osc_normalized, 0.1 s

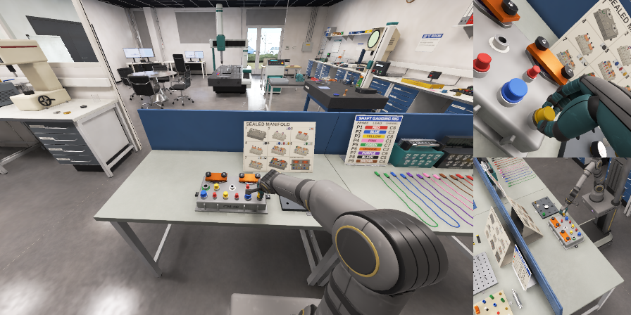R 504 80 90, 1 1 -100, 100 1 1, 14, tips 12 27 104, 20 53 105, 5 53 104. Base. Camera 26 163 639, 81 4 -59, 5 -100 0

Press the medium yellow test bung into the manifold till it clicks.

[0.000, 0.000, 0.000, 0.000, 0.000, 0.000, 1.00, 0.000, 0.000, 0.000, 0.000, -0.007, -0.001, 0.000, -0.006, -0.001, 0.000, 0.000, 0.000]
